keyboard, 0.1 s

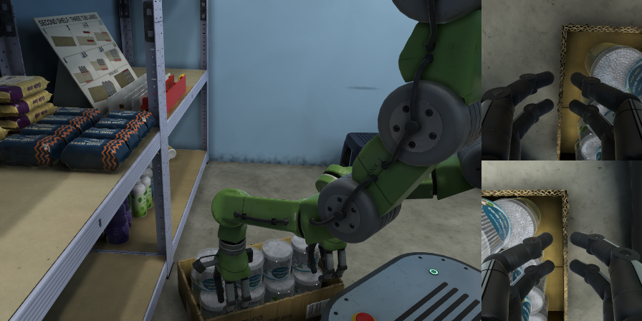R 236 656 828, 0 100 0, 38 0 -92, 18, tips 18 -17 147, 18 17 147, -18 17 146, -18 -17 146. L -3 667 726, 0 100 0, -39 0 92, 17, tips 18 17 146, 18 -16 146, -18 -17 147, -18 17 146. Base. Camera 817, 1 39 92, 100 -3 0

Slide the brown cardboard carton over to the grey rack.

R> d3 f10 s1 x1 L> d4 f8
